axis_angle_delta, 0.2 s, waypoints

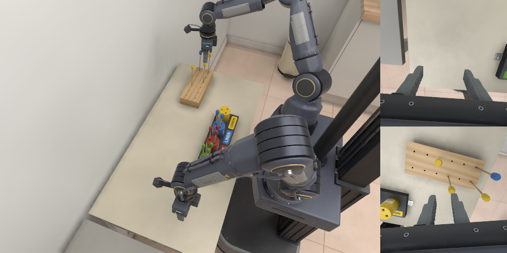R 521 -332 220, 0 0 -100, 32 -95 0, 25. L 360 343 147, 0 0 -100, 0 -100 0, 70. Base. Camera 252 635 1023, 19 -56 -80, -94 -35 2

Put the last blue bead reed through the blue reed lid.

right position: 2.6 -4.6 -0.3; rotation: -0.07 -0.16 0.98 2.5
left position: 0.0 0.0 0.0
base: 0.0 0.0 0.0
